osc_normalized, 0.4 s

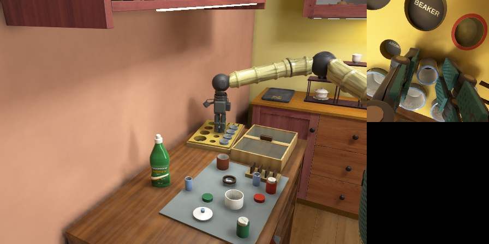R 843 -306 809, -1 0 -100, 34 -94 -1, 36. Camera 224 939 1408, 52 -77 -38, -83 -55 -2

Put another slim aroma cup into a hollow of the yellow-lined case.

[0.003, -0.002, 0.092, 0.000, 0.000, 0.000, 0.37]
